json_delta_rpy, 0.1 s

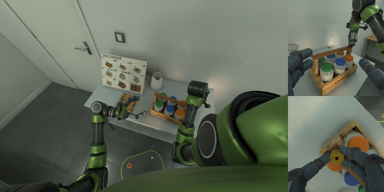R 336 -429 196, -1 -1 -100, -18 98 0, 15, tips 0 -17 144, 12 15 146, -12 15 146. L 397 -87 270, 13 -99 -7, -99 -13 1, 86, tips 0 52 146, 12 -51 147, -12 -51 147. Base. Head -17 56. Camera 101 -20 822, 53 -16 -83, -29 -96 0

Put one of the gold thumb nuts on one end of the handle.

{"right": {"grip": 0.01, "thumb": {"thumb_x": 0.0, "thumb_y": -3.0, "thumb_z": 1.0}, "index": {"index_x": 0.0, "index_y": 3.0, "index_z": 2.0}, "middle": {"middle_x": 0.0, "middle_y": 4.0, "middle_z": 2.0}}}
